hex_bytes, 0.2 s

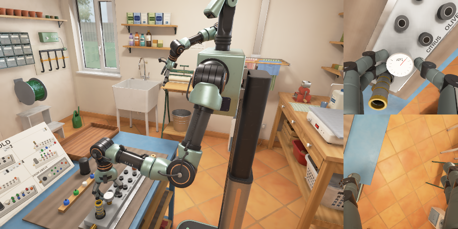R -45 302 1337, -35 90 26, -6 -29 95, 126, tips 0 -75 146, 12 74 147, -12 74 147. L -251 658 643, 0 100 0, 98 0 22, 41, tips 0 30 145, 12 -27 146, -12 -28 146. Base. Camera 745, 1 39 92, 100 -3 0

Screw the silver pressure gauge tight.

8008008008008008000008008008008008008008008008008057F98058007FF431BC38007D080280083A801800831801800800800
